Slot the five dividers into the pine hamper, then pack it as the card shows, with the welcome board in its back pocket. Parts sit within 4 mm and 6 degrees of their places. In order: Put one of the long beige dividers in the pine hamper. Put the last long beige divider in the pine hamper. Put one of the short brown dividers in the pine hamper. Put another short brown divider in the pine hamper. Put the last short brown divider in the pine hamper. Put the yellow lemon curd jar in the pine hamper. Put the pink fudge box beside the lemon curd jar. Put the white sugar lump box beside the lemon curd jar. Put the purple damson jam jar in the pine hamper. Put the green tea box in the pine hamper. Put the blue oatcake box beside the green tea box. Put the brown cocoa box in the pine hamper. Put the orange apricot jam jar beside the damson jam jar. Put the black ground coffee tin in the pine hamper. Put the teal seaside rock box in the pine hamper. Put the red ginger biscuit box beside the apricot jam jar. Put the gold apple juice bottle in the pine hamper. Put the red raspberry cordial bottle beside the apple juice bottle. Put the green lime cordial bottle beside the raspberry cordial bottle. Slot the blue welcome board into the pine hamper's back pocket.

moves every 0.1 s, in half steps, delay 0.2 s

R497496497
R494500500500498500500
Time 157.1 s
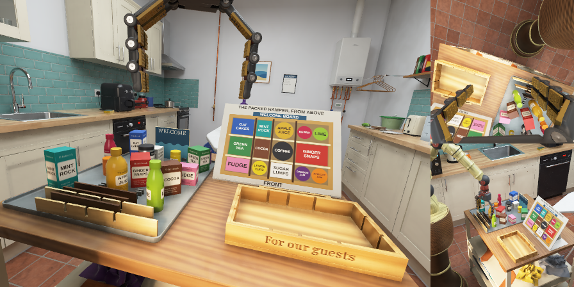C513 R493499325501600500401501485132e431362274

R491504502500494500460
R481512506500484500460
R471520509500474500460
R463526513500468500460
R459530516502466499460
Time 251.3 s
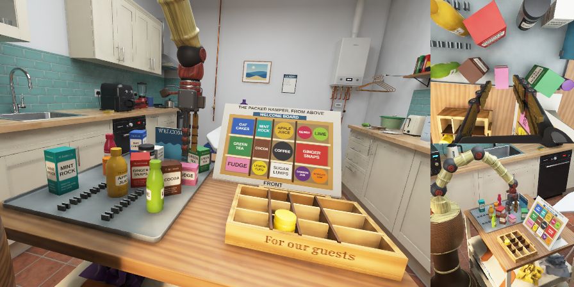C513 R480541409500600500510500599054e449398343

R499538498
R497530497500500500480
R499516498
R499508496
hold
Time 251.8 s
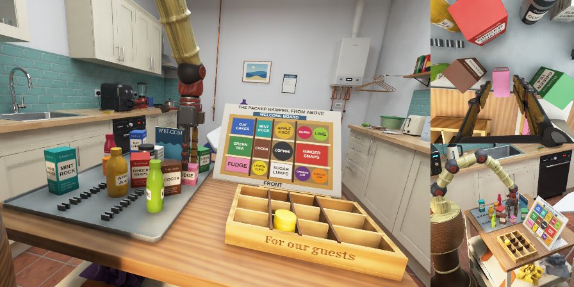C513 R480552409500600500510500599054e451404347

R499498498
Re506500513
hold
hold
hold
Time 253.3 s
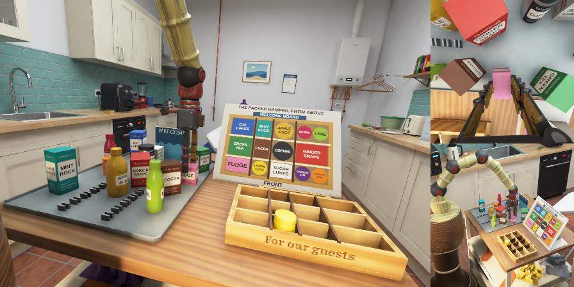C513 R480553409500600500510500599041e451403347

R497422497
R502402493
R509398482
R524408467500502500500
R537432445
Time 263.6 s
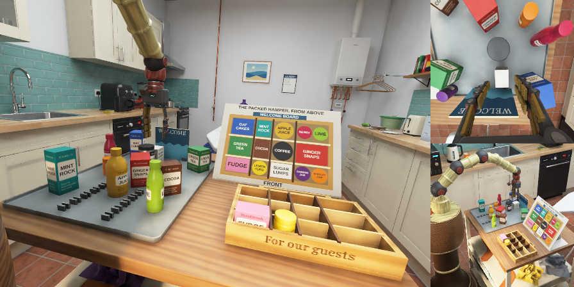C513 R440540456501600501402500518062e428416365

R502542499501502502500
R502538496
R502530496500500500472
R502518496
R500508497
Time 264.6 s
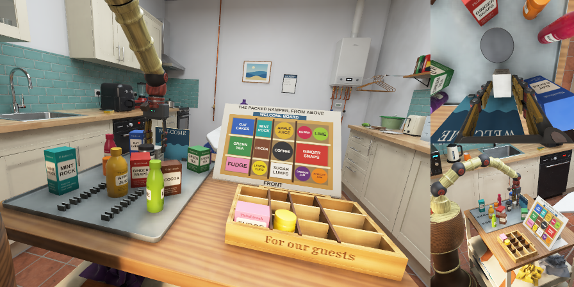C513 R441553456500600500402500518042e429424369

hold
hold
R500496497501500502504
hold
hold
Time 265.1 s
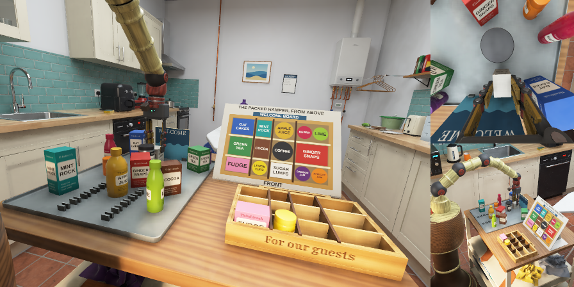C513 R441553456500600500402500518041e429424369

R500490497
R500478497
R503450497
R503426497
R502404496
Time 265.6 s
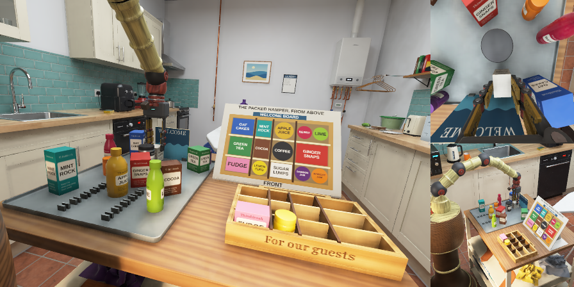C513 R441549456500600501402499518041e429421368

R504398492499502498500
R516406481499506498500
R531428469500512500500
R551456449498520501500
R565478432498526501500
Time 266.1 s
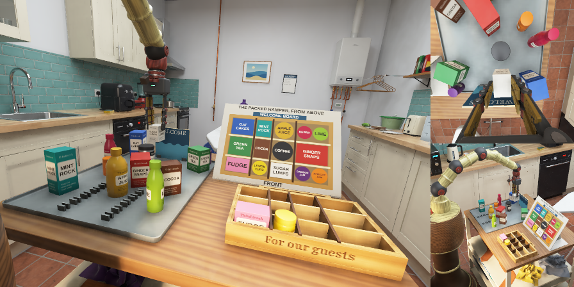C513 R444526452500600501403500523041e429405360

R575492421498530501500
R575496418500530500500
R575496418499530498500
R575498418499530498500
R576498420499530498500
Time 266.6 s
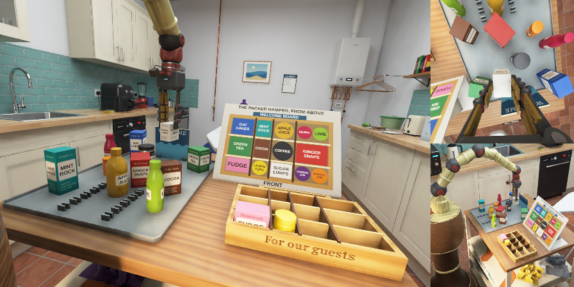C513 R463524433500600501412499547041e438395349

R576498420497532500500
R576498420497532500500
R575498418500530500500
R575498418500530500500
R575496421499530498500
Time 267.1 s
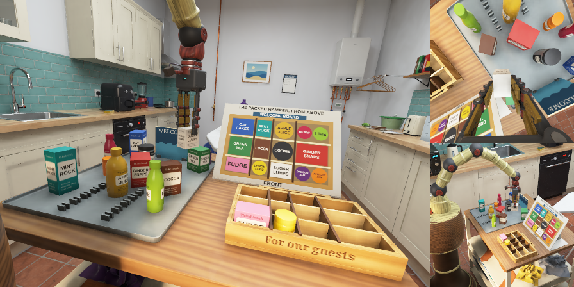C513 R483525412500600501429499570041e448389338

R573498420499530498500
R572500418499530498500
R573498420499532498500
R575496421499532498500
R572498421499530498500
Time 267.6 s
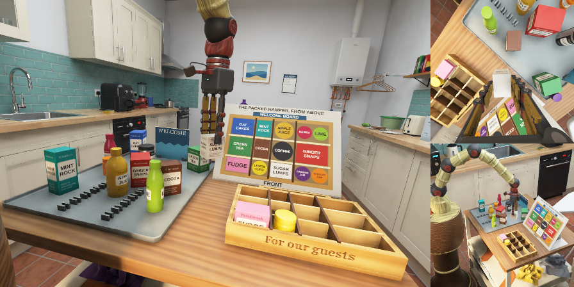C513 R504525391500600501452499588041e458386327

R572498421499530498500
R572498421499530498500
R573498420500530500500
R573498420499530498500
R572498421499532498500
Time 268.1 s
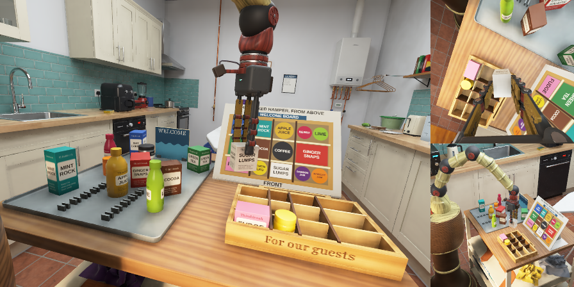C513 R525525370500600501478499598041e468385317

R572498421499532498500
R572500421499530498500
R569506423499528498500
R564516427499528498500
R555524441499524498500
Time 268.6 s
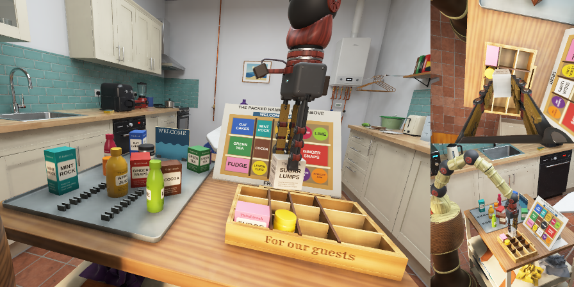C513 R545527350500600501507499600041e478388307

R541530455499518498500
R521522475
R505510488500504497500
R497500497
R496496498500500500500
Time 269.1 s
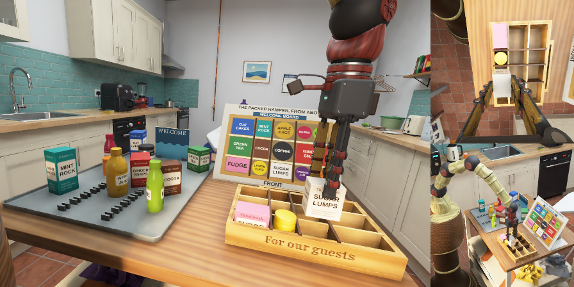C513 R555534339501600500521499598041e486393304

hold
hold
hold
hold
R494496500
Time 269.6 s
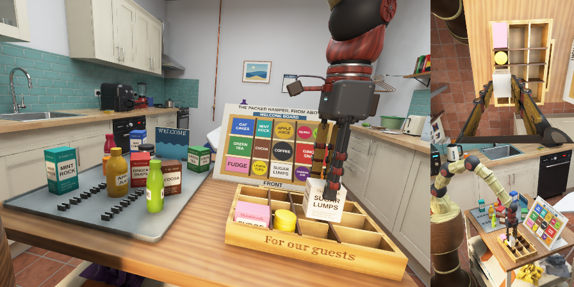C513 R555534339501600500521499598041e486393304

R493496501
hold
hold
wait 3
R496494498
hold
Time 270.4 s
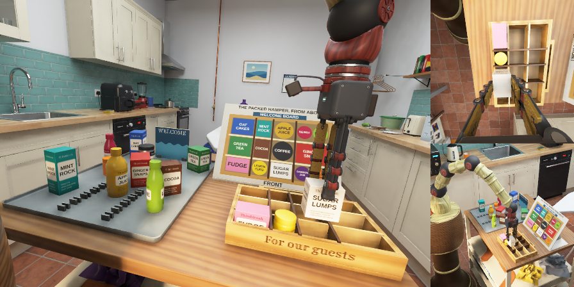C513 R554534340501600500521499598041e486393304

hold
hold
R500500497
R499506496
R499520496
R497532497
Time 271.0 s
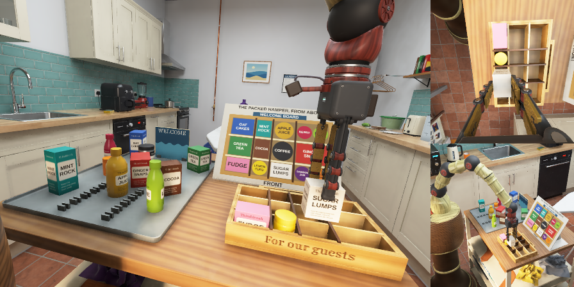C513 R554535339501600500521499598041e486393304

R497536497
R499528498
R499516498
R496506498
hold
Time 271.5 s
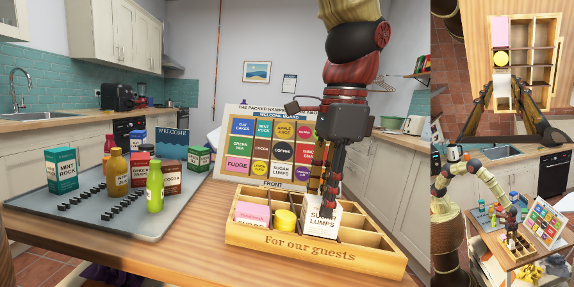C513 R555543339501600500521500598041e489398306

hold
R499496498501500502500
R499496498
hold
R496496498
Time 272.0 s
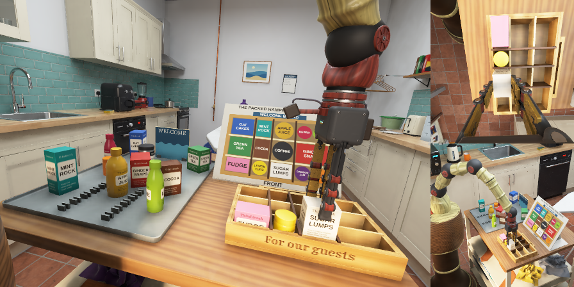C513 R555544339500600501521499598041e490399306

R496504498
R496512498
R497526497
R497534497499500498514
R496530498
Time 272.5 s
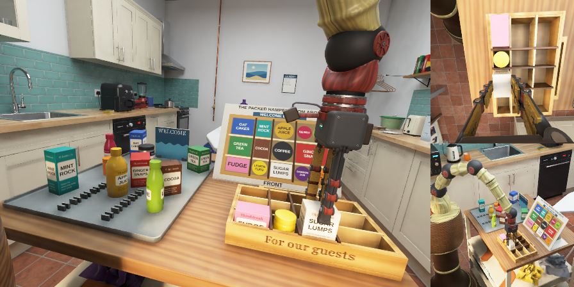C513 R554547339500600501521499598041e491401306

R497514500
hold
R496498498
hold
hold
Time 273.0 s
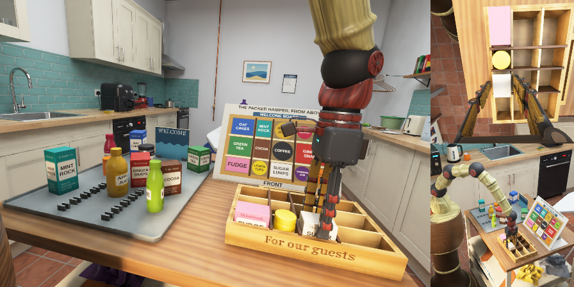C513 R554552339500600500521500598055e492404307

hold
R499488498
R499476498
R495454504502498499500
R489438515502496499500
R477430535499488498500
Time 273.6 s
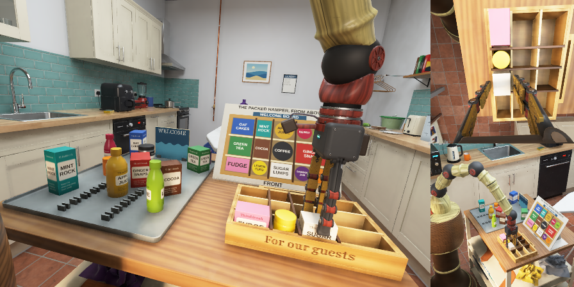C513 R554548340501600501520499598055e491401307

R467436557499480498505
R460442576500474497500
R456448584500472497500
R454450588500470497500
R454450588500470497500
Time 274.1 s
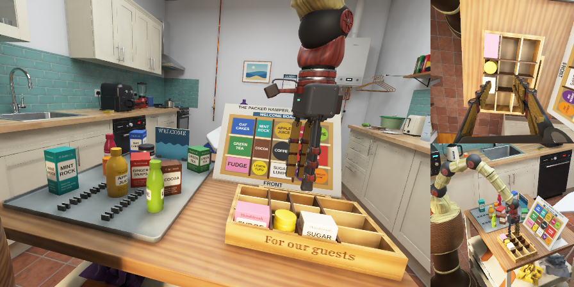C513 R546532356503600501502499600059e480392312

R453450587500470497500
R453448587502470496500
R453450587502470496500
R454450588503470497500
R454450588502470499500
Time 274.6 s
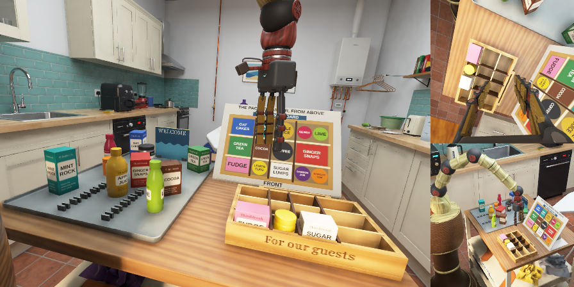C513 R533519380507600502474500597060e468387320

R454450588502470499500
R453450590503470497500
R451452588503470497500
R454448588503470497500
R453450587503470497500
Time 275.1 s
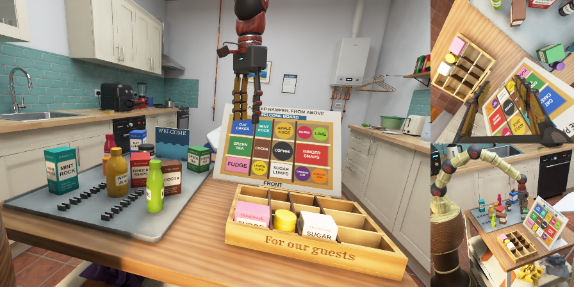C513 R521507404508600505448500586060e460386328

R454450588505470496500
R453454590505470496500
R453458590503468497500
R451466591504468499500
R449476595504468499500
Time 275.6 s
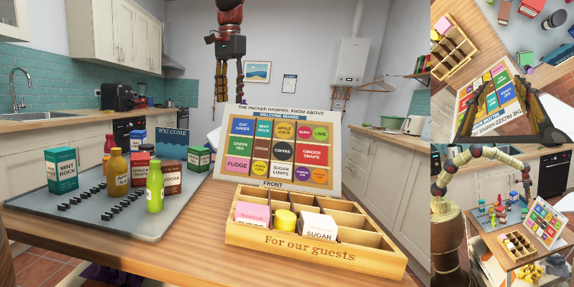C513 R509495428509599509426501567060e454388337

R449486595506468498500
R451500591506468498500
R456510584506472498500
R463526565504478499500
R476536543504484499500
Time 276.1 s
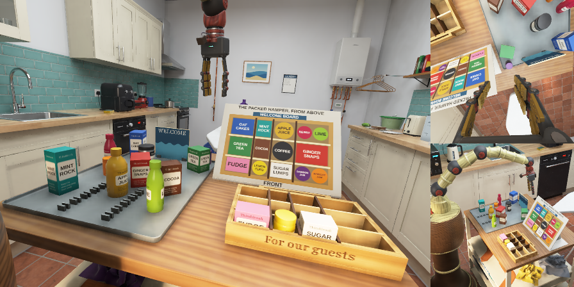C513 R496493453508599515410500544060e450398349

R488530520503492500500
R497516505
hold
hold
hold
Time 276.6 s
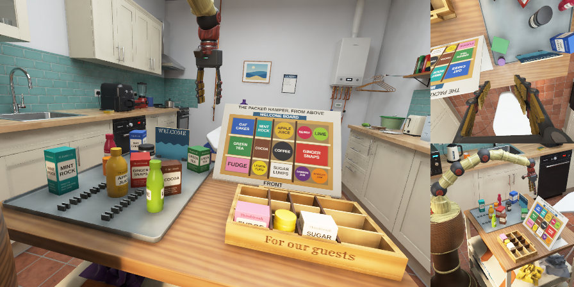C513 R493500460506598516407500537060e450404354

hold
hold
hold
hold
R502496496
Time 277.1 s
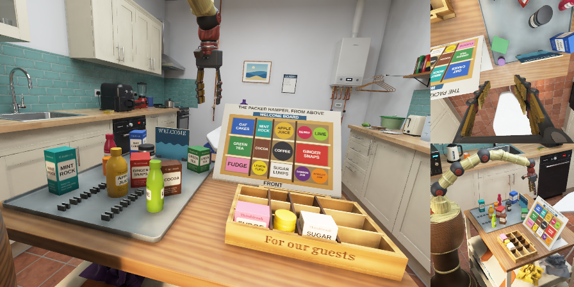C513 R493500460506598517407500537060e450404354

hold
hold
hold
R499502496500498500500
R498510494
R498528494
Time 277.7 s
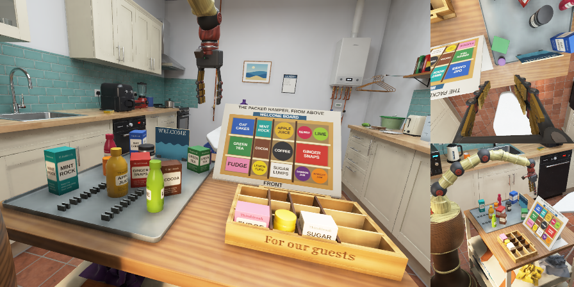C513 R493501460506598517407500537060e450404354

R499542496502500499500
R499556496
R500558497
R499558496
R499558496
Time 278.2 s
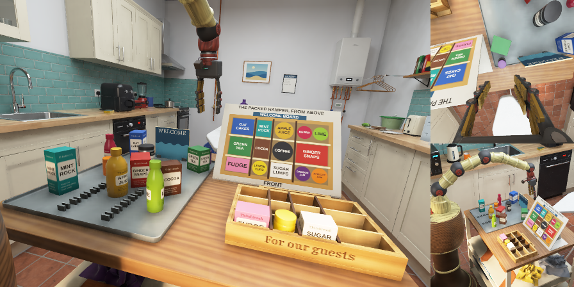C513 R493513460507598517407500536060e451408356

R497556497
R497558497
R497558497
R500558497
R500558497
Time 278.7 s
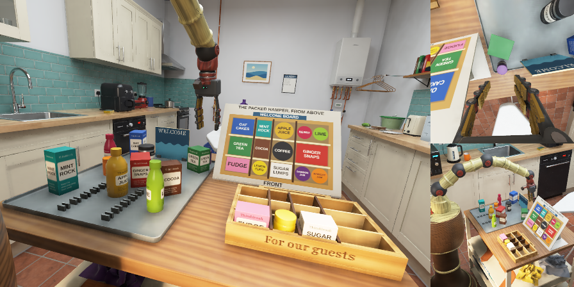C513 R493529460507598517407500536060e452416359

R500556497
R497556497
R499552498
R497546497
R499538496500500500472
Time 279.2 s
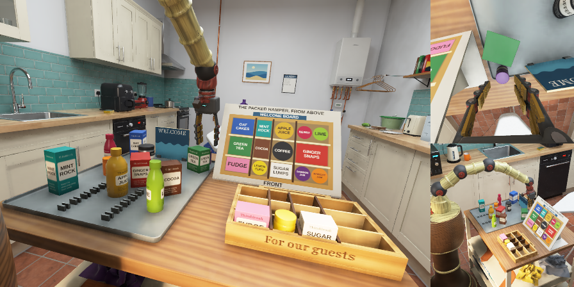C513 R494546460507598517407500536060e454426363

R499524496
R500510497
hold
hold
hold
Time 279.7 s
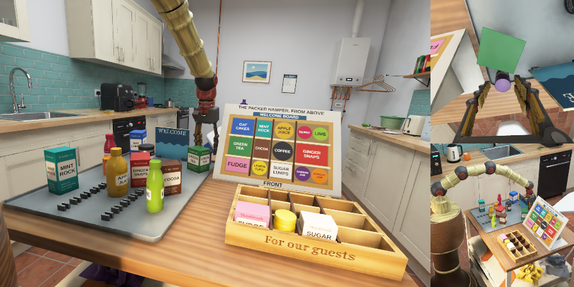C513 R494552460506598517407500536057e454430364

hold
hold
hold
hold
hold
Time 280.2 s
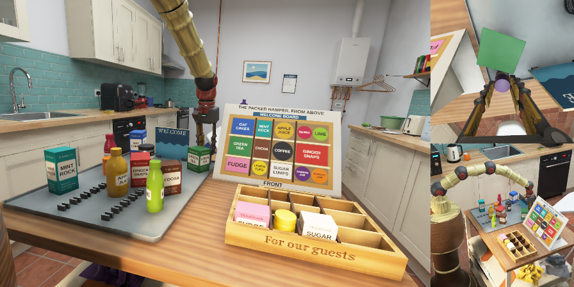C513 R494552460506598517407500536038e454430364

R499490498
R499478498
R499448498
R497422497
R497398497
R497390497
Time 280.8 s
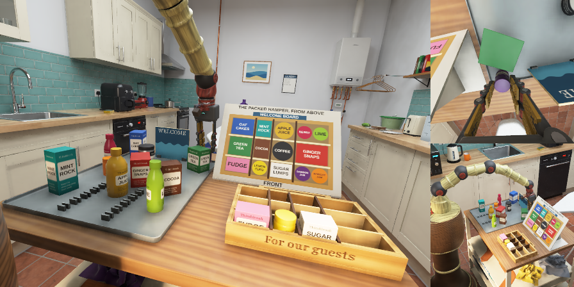C513 R494546460507598517407500536038e453424362

R499384498
R499386498
R500386497500498500500
R502386496
R504386489500496500500
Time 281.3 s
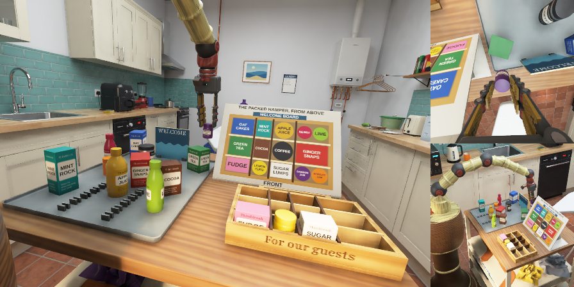C513 R493517459507598517407500536038e451409356

R509388482500494500500
R515394469498490501500
R525402458498484501500
R533424443500478500500
R542450428500472500500
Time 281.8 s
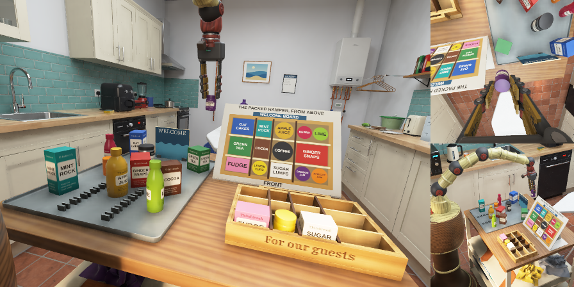C513 R496489455506598518405500530038e450395347

R548478415500468500500
R553496411498464501500
R554516409497464500500
R553526411499464498500
R552534409499464498500
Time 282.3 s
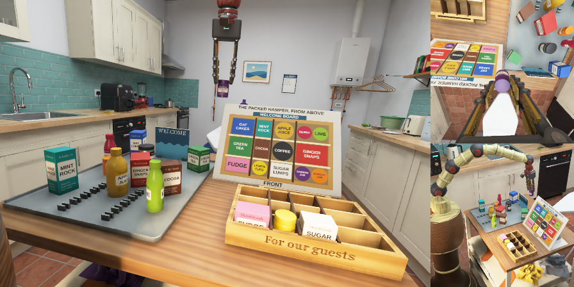C513 R508482434500598519400500502038e456386334

R552536409499464498500
R550536411500466500500
R550536411500466500500
R550536411499464498500
R550538411499464498500
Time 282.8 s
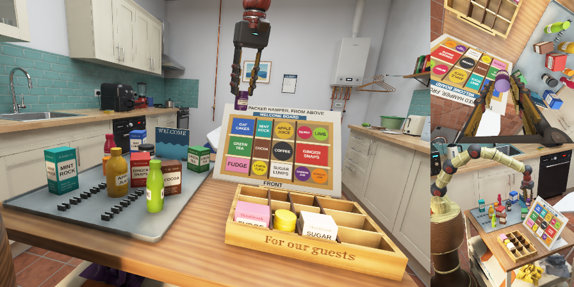C513 R523492411495598518405500469038e464385324

R549538412499466498500
R549536412499466498500
R549538412499464498500
R550538411500464500500
R550538411500466500500
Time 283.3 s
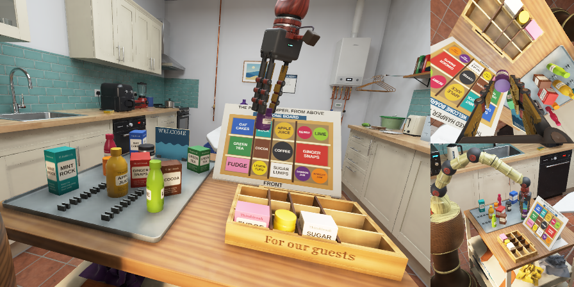C513 R538503388490598515420501440038e474388317

R550536411500466497500
R549536412500464497500
R549536412499464498500
R550536411499466498500
R550538411499466498500
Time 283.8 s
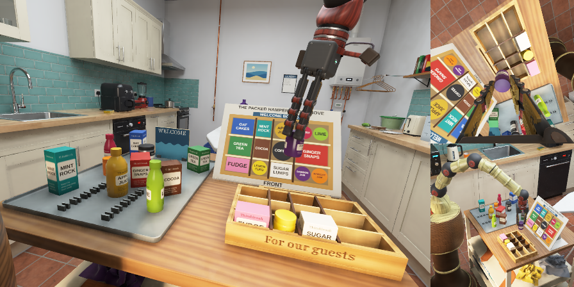C513 R552515365486598511444501417038e486394309

R550540413499466498500
R548540417499466498500
R538540431500472497500
R529536447500480497500
R514524467499488498500
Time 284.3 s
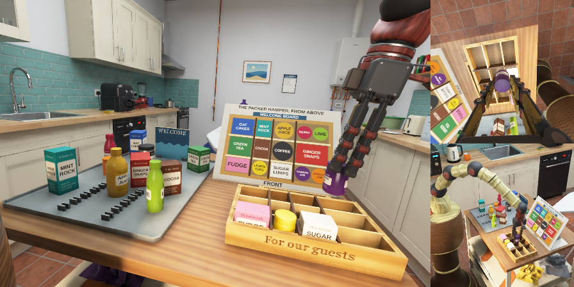C513 R567526342483598506472501404038e497404302

R506510485499494498500
hold
hold
R496496498
hold
